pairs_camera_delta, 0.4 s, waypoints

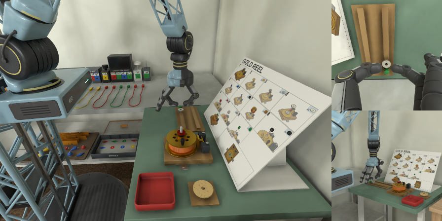R 70 -25 817, 5 88 47, -100 2 7, 21, tips 0 -24 158, 30 105 172, 0 21 160, -30 104 172. Camera 420, -4 -88 -47

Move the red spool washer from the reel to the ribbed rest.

position x=-12 y=+30 z=-161 rotation rx=+1.4 ry=+24.2 rz=+12.9 grip=+4 thumb thumb_x=+0 thumb_y=-2 thumb_z=+0 index index_x=+0 index_y=+20 index_z=-14 middle middle_x=+0 middle_y=+3 middle_z=+0 ring ring_x=+0 ring_y=+20 ring_z=-15
